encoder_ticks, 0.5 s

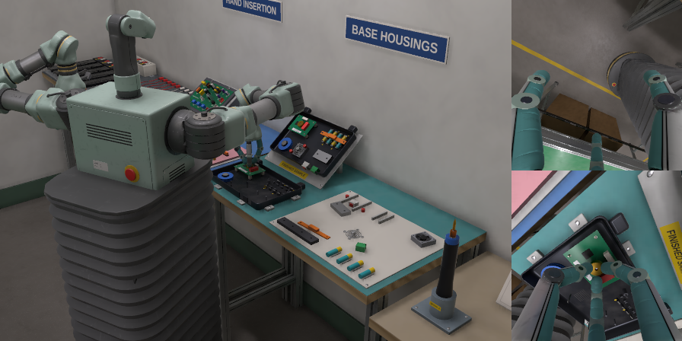R joints 90 12 -106 75 -112 88 -54, 560 -41 835, 0 0 -100, 0 -100 0, 16, tips 0 -16 146, 14 8 147, -14 8 147. L joints 113 97 -79 139 -127 150 -71, 219 422 1041, 0 0 -100, 56 -83 0, 142, tips 0 82 147, 71 -41 147, -71 -41 147. Torso joints 331. Base. Camera -1076 -988 1711, 78 44 -44, 48 -88 -2
3071,2188,840,2900,776,3052,1438,16,0,-16,146,14,8,147,-14,8,147,3337,3150,1148,3625,600,3760,1238,142,0,82,147,71,-41,147,-71,-41,147,331,0,0,2048

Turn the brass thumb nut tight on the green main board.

3107,2176,775,2901,851,2991,661,16,0,-16,147,14,8,147,-14,8,147,3337,3149,1148,3625,600,3760,1238,142,0,82,147,71,-41,147,-71,-41,147,331,0,0,2048
